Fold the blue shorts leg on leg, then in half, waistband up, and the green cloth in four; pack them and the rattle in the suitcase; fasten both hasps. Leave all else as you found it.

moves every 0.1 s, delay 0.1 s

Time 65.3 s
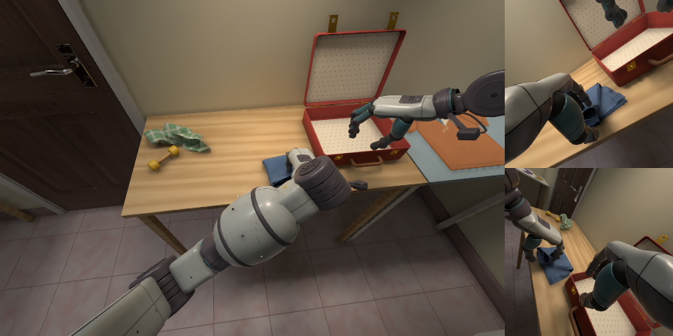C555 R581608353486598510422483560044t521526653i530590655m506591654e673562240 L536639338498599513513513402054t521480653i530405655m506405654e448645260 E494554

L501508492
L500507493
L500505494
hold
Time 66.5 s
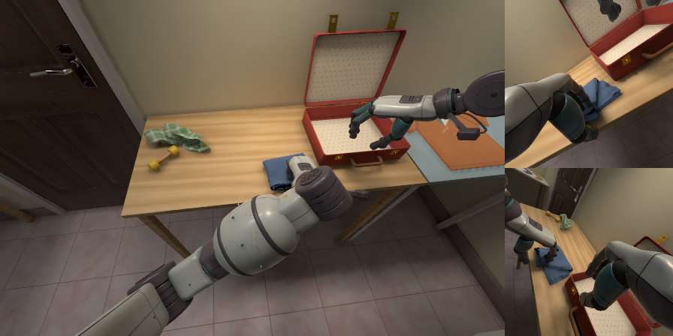C555 R581608353486598510422483560037t522530653i530587654m506589654e673562240 L536640334498599512513512402045t521475653i530409655m506409654e448646258 E494554

Rt499497500i500502500 L499489500t501489498i500508498m500503499e501496507
Rt500498500 L499489501t500499500i500501500m500501500
R499500500 L499488501t500495499i500504499m500502500
R499501501 L499488501t499504501i500497501m500500501
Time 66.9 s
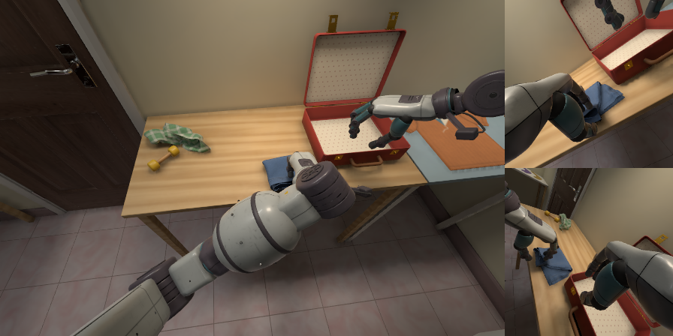C555 R581608354486598510422483561039t521528653i530588654m506589654e673562240 L536635334498599513513513402036t522470653i530414654m506412654e449644260 E494554

R498500501 L498488501501500500500
R498500501500501500500 L497490501
R498499502 L496491501500501500500t500501500
R497500502500501500500 L494491502500502500500
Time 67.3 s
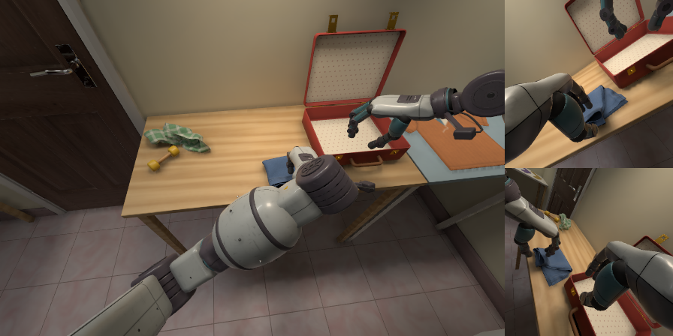C555 R580608354486598510423483561040t522528653i530589654m506589654e672562241 L535630334498599514513514402040t521472653i530412655m506412655e449644262 E494554

R496501502500501499500 L490491503500502500500
R493501502500502499500 L486491504500502500500
R489500502499503500500 L481490504500502500500e484496505
R485500503499503500500 L476490505500502500500e478496505
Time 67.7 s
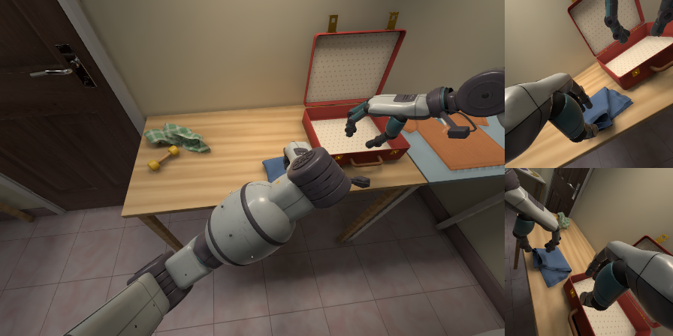C555 R578608355487599510424484563040t522528653i530589654m506589654e671565243 L530626335499599514510514401040t521472653i530412655m506412655e445643264 E494554

R481500504500503499500 L471491506500503500500
R477501504500503499500 L467491507500503500500
R474501504500503499500 L463491507500502500500
R470501505499503499500 L460491508499502500500
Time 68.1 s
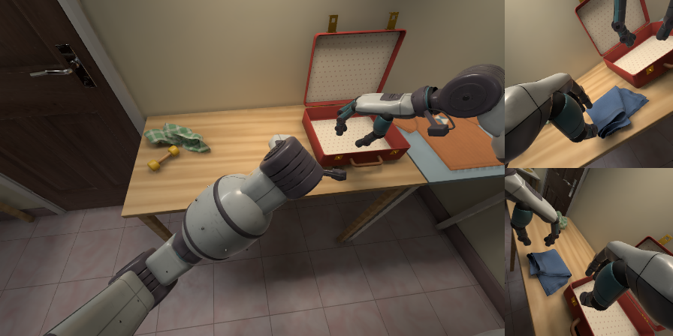C555 R569609356488599510427485567040t522528653i530589654m506589654e667575250 L517622338499599514506514401040t521472653i530412655m506412655e433641263 E494554

R467501505499503499500 L457491509499503500500e463494496
R464501506500503499500 L453492510500503500500e459492495
R463502506500503499500 L451492511500503500500e459493492
R461502506499503499500 L450493511500503500500e460492489
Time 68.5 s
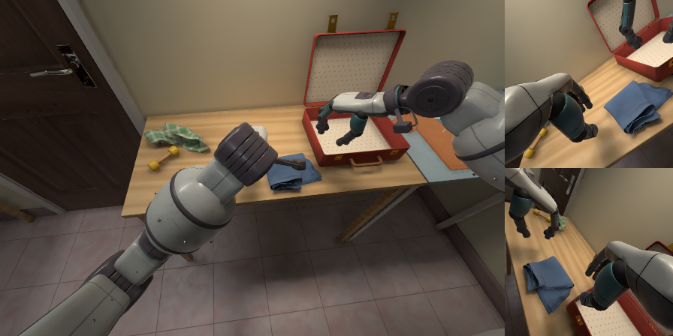C555 R555609358490599509430486570040t522528653i530589654m506589654e657589261 L497618341500599514501514401040t521472653i530412655m506412655e417639260 E494554

R461502506499503499500 L450493511500502500500e459490488
R460503506500503499500 L449495512500502500500
R460503506500503499500 L450495512500503500500
R460502506500503499500 L452495512500503500500
